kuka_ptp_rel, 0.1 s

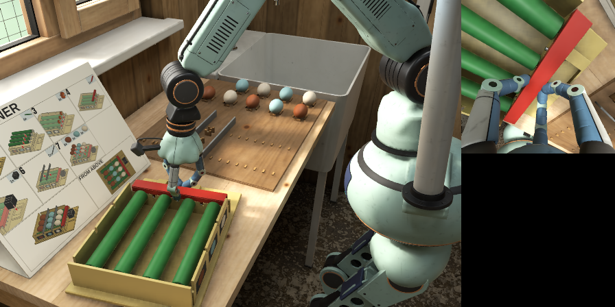R joints -36 34 104 -7 32 120, 400 303 59, 6 5 -100, 21 -98 -3, 17, tips 0 -23 145, 4 13 140, -6 12 140. Torso joints 291. Base. Camera -12 955 650, 34 -77 -55, -91 -41 0

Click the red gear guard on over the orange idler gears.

PTP_REL {A1 -0.04, A2 -0.57, A3 0.14, A4 0.06, A5 0.40, A6 -0.04}
GRIP(2.2)
